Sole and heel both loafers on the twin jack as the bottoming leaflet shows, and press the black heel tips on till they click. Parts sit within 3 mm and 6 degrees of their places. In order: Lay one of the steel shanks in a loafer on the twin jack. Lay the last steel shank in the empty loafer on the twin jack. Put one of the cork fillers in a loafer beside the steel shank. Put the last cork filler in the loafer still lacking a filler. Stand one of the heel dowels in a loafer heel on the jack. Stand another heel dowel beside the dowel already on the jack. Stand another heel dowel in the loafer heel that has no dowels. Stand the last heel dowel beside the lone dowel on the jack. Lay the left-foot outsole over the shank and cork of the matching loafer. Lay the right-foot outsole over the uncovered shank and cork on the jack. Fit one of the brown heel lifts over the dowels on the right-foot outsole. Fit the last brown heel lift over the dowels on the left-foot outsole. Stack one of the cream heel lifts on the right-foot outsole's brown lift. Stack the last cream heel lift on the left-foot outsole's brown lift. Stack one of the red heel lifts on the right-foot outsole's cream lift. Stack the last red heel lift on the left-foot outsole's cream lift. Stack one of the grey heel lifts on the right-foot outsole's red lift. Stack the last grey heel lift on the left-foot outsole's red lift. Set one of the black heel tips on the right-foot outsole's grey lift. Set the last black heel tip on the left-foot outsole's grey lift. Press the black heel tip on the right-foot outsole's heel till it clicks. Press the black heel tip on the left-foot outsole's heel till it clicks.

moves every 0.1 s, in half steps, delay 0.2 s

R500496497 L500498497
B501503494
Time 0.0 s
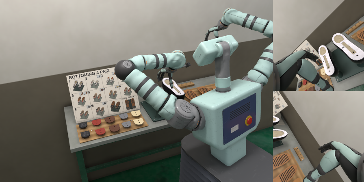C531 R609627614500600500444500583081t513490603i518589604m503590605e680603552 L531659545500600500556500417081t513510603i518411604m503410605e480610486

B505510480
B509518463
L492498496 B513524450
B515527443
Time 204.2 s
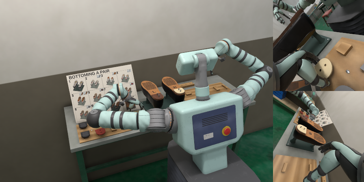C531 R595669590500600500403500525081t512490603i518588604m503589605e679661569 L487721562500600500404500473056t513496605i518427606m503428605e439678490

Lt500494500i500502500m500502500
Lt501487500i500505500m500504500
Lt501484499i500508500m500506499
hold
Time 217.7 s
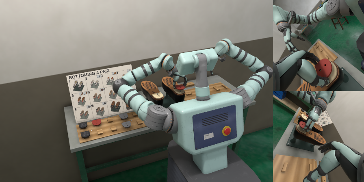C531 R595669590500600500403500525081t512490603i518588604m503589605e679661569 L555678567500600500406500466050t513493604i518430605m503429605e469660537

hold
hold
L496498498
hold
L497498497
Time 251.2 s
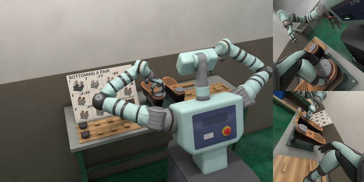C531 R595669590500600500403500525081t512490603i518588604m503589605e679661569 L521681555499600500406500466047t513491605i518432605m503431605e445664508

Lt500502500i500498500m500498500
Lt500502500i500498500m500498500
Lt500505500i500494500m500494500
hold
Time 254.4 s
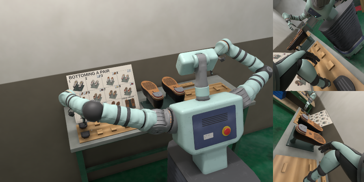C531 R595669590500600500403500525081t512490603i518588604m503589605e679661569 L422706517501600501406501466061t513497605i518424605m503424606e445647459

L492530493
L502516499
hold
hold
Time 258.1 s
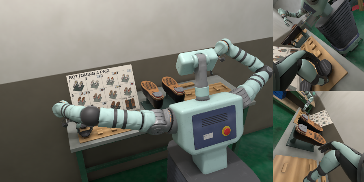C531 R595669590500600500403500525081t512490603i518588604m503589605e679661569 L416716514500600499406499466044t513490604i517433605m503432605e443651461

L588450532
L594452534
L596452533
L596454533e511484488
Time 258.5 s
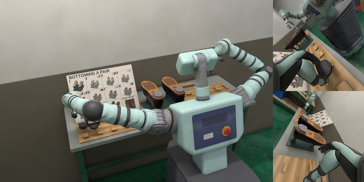C531 R595669590500600500403500525081t512490603i518588604m503589605e679661569 L433706521499600499406499466044t513490604i517434605m504433605e448641457

L594454534
L594454534
L596454536
L596454536
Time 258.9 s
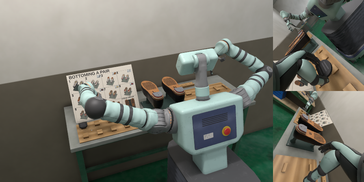C531 R595669590500600500403500525081t512490603i518588604m503589605e679661569 L454696528499600499406498466044t513490604i517434605m504433605e450637455

L594452534
L594452534
L594454534
L594454534e456586579
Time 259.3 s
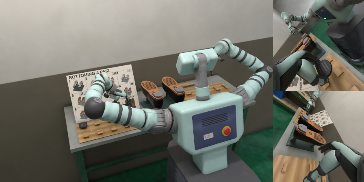C531 R595669590500600500403500525081t512490603i518588604m503589605e679661569 L474687536499600499406498466044t513490604i517434605m504433605e446642459

L596458536
L599462536
L601468536
L603476538
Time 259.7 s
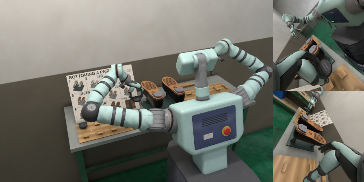C531 R595669590501600500403501525081t512490603i518588604m503589605e678661569 L495678544499600499406498466044t513490604i517434605m504433605e439658479

L604484537
L604492537
L604496537
L603496538
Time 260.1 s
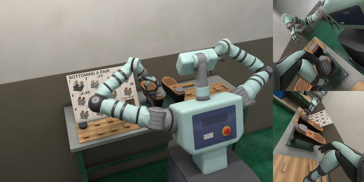C531 R595669590500600500403501525081t512490603i518588604m503589605e679661569 L517675553499600498406498466044t513490604i517434605m504433605e444662506

L601498536
L601498536
L597498535
L588498529
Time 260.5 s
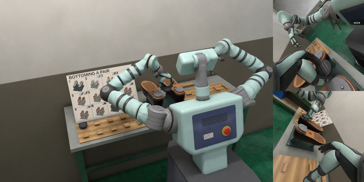C531 R595669590500600500403500525081t512490603i518588604m503589605e679661569 L539675561499600498406498466044t513490604i517434605m504433605e457660527

L567502523
L538508513
L517510505
hold
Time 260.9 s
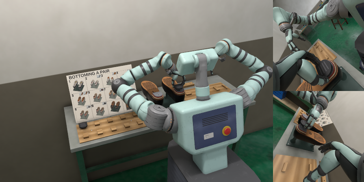C531 R595669590500600500403500525081t512490603i518588604m503589605e679661569 L554676567499600499406499466044t513490604i517434605m504433605e468659537

hold
L500498497502500499500t502478497i500514498m499508499
hold
hold
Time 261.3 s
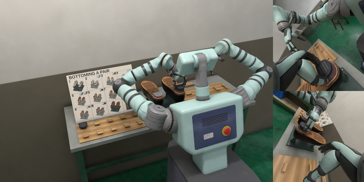C531 R595669590500600500403500525081t512490603i518588604m503589605e679661569 L555677567500600500406500466044t513490604i517434605m504433605e469660538

hold
L497496497
L495496497
L495498497
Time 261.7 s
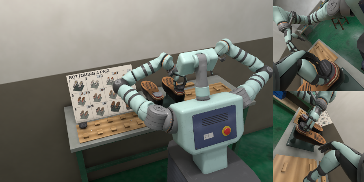C531 R595669590500600500403500525081t512490603i518588604m503589605e679661569 L555677567500600500406500466044t513490605i518433605m503433606e469660537

hold
hold
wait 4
L502502499500504500500
L503506497
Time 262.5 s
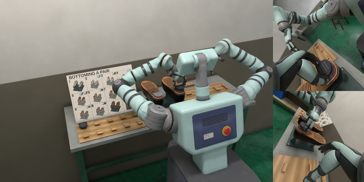C531 R595669590500600500403500525081t512490603i518588604m503589605e679661569 L554677567500600500406500466044t513490605i518433605m503433606e468660537

L502508499500502500500
L499506498
L499502496
L499498496
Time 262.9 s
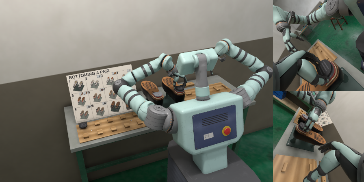C531 R595669590500600500403500525081t512490603i518588604m503589605e679661569 L555679567500600499405500468044t513490605i518433605m503433606e469661538

Lt500478496
hold
Lt500483498i500511499m500506499
Lt501494500i500504500m500502500
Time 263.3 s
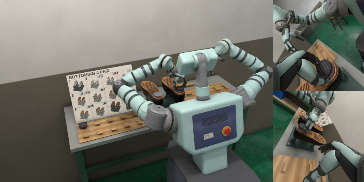C531 R595669590500600500403500525081t512490603i518588604m503589605e679661569 L555679567500600499405500468044t513490605i518433605m503433606e469661538

Lt501501500i500499500m500499500
Lt501501500i500499500m500499500
Lt501502500i500498500m500498500
Lt500502500i500498500m500498500
Lt500505500i500494500m500495500
Lt500506500i500493500m501493500
Lt500504500
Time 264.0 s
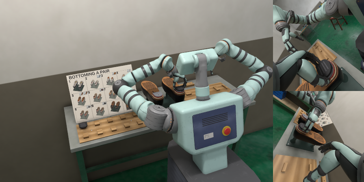C531 R595669590500600500403500525081t512490603i518588604m503589605e679661569 L555679567500600499405500468050t513493605i518430606m502430606e468661538

hold
L497494497
L495476497
L485460494
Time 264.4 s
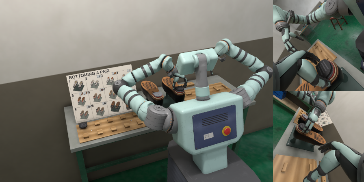C531 R595669590500600500403500525081t512490603i518588604m503589605e679661569 L555679567500600499405500468061t513498605i518424606m503424606e468661537

L450468486
L418486479
L400496475
L397498475
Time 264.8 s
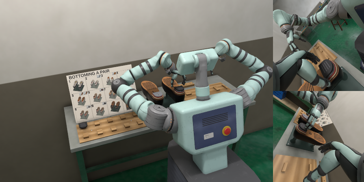C531 R595669590500600500403500525081t512490603i518588604m503589605e679661569 L547674565500600500405500468062t513498605i518424606m503423606e462659531

L397498475
L399498474
L400498475
L399500476
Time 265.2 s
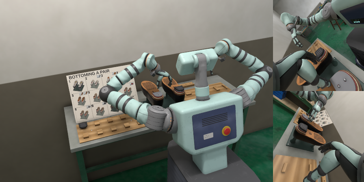C531 R595669590500600500403500525081t512490603i518588604m503589605e679661569 L525674560501600500405501468062t513498605i518424606m503423606e448661514

L397502475
L397506475
L400514475
L403520475
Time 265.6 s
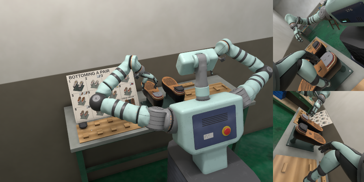C531 R595669590500600500403500525081t512490603i518588604m503589605e679661569 L503674555501600500405501468062t513498605i518424606m503423606e441661495

L403526475
L403532475
L404534477
L404536477
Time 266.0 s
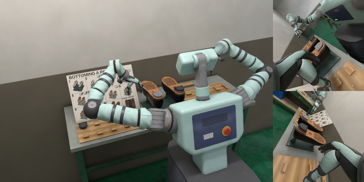C531 R595669590500600500403500525081t512490603i518588604m503589605e679661569 L482680551501600500405501468062t513498605i518424606m503423606e439658478

L406536476500498503500
L406536476
L406536476
L406536476
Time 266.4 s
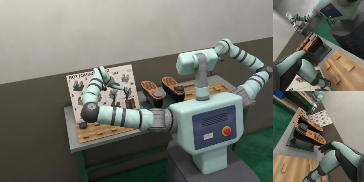C531 R595669590500600500403500525081t512490603i518588604m503589605e679661569 L461687546501600500406501467062t513498605i518424606m503423606e441654469

L406536476
L406536476
L406536476
L407536477
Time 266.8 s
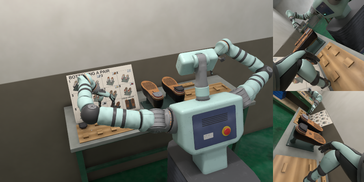C531 R595669590500600500403500525081t512490603i518588604m503589605e679661569 L440696542501600500406501467062t513498605i518424606m503423606e440656468

L407536477
L410536478
L424536479
L441536484
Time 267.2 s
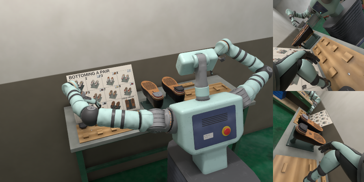C531 R595669590500600500403500525081t512490603i518588604m503589605e679661569 L419704537501600501406501467062t513498605i518424606m503423606e439663475

L467534491
L489530496
L500516497
hold
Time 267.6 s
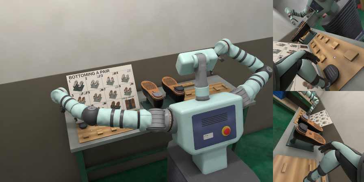C531 R595669590500600500403500525081t512490603i518588604m503589605e679661569 L408712535501600500406501467062t513498605i518424606m503423606e438667481

L503498497
hold
hold
hold
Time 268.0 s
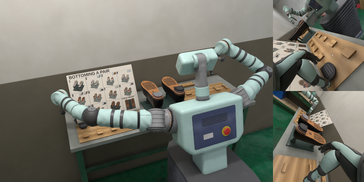C531 R595669590500600500403500525081t512490603i518588604m503589605e679661569 L408713534500600500406500467062t513498605i518424606m503423606e438668481

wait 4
L506496498
L507496499
hold
hold
hold
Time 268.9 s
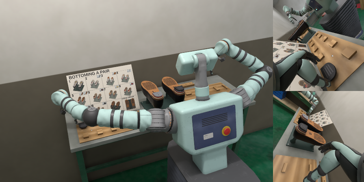C531 R595669590500600500403500525081t512490603i518588604m503589605e679661569 L409713535500600500406500467062t513498605i518424606m503423606e438667480

L503496497
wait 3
L499512498500498500500
L496526498
L497528497
L500520497
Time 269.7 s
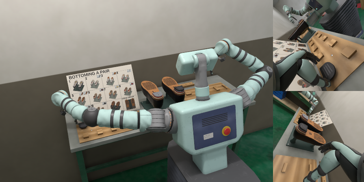C531 R595669590500600500403500525081t512490603i518588604m503589605e679661569 L408716535500600500406500466062t513498605i518424606m503423606e438669481

L503508497
L503500497
hold
hold
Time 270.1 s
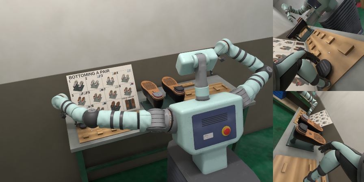C531 R595669590500600500403500525081t512490603i518588604m503589605e679661569 L408720534500600500406500466062t513498605i518424606m503423606e438670481

Lt500496500i500503500m500505500
hold
Li500503500
Lt500497500i500503500m500505500
Lt500497500i500504500m500505500
Lt500497500m500506500
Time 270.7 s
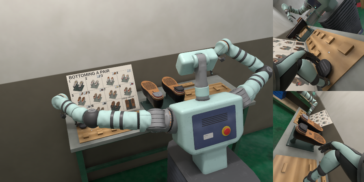C531 R595669590500600500403500525081t512490603i518588604m503589605e679661569 L408720534500600500406500466054t513494605i518427606m503428606e438670481

Lt500496500i500504500m500506500
Lt500501500i500504500m500501500
Li500504500m500500499
Li500505500
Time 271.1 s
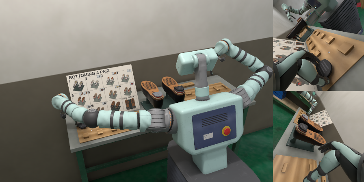C531 R595669590500600500403500525081t512490603i518588604m503589605e679661569 L408720534500600500406500466048t513493605i518431606m503433606e438670481

Li500502500
Lt500492499i500504499m500504499
Lt501483498i500508498m500506499
Lt501478497i500513497m500508498
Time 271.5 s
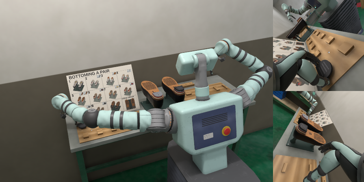C531 R595669590500600500403500525081t512490603i518588604m503589605e679661569 L408720534500600500406500466046t513493604i518434605m503434605e438670481

L507484499m500507499
L513462500t501478497i499515498m500509499
L534450504i499514498
L564450510m500509498
L587454512
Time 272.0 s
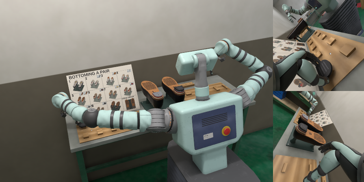C531 R595669590500600500403500525081t512490603i518588604m503589605e679661569 L410715535500600500406500466044t513492604i518435605m503435605e438667478

L594456514502498499500
L594456514
L594456514
L595458516
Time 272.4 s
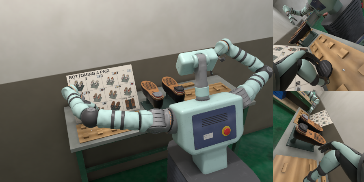C531 R595669590500600500403500525081t512490603i518588604m503589605e679661569 L427706538499600500406499465044t513492604i517435605m503435605e440659468

L595458516
L594456514
L594456514
L594456514
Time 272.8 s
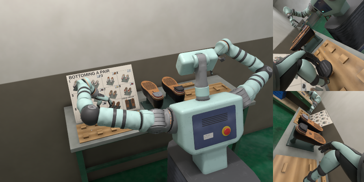C531 R595669590500600500403500525081t512490603i518588604m503589605e679661569 L448697542499600500406499465044t513492604i517435605m503435605e441653466

L594456514
L594458514
L593458517e491518540
L593456517e492522553
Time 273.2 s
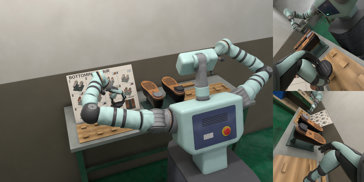C531 R595669590500600500403500525081t512490603i518588604m503589605e679661569 L468688545499600500406499465044t513492604i517435605m503435605e440655469

L595456516
L595462516
L596468517
L598474516
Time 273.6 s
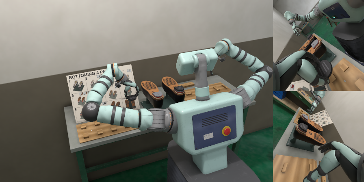C531 R595669590500600500403500525081t512490603i518588604m503589605e679661569 L488680549499600500406499465044t513492604i517435605m503435605e439659482

L601482516
L595490516
L583494513
L563500508
